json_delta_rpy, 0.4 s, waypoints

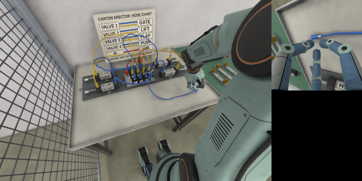R 321 -281 77, -14 -44 -89, 66 62 -41, 14, tips 0 -15 147, 13 7 147, -13 8 147. Base. Head -17 53. Camera 52 188 553, 58 -18 -80, -29 -96 0

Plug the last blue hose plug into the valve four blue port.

{"arm": {"position": {"x": 0.3, "y": -2.8, "z": 4.1}, "rotation": {"roll": -7.7, "pitch": 11.4, "yaw": 20.3}, "thumb": {"thumb_x": 0.0, "thumb_y": -0.1, "thumb_z": 0.0}, "index": {"index_x": 0.3, "index_y": 0.4, "index_z": 0.0}, "middle": {"middle_x": -0.4, "middle_y": 0.3, "middle_z": 0.2}}, "base": {"forward": 0.2, "left": 0.1, "turn_left": 0.0}}
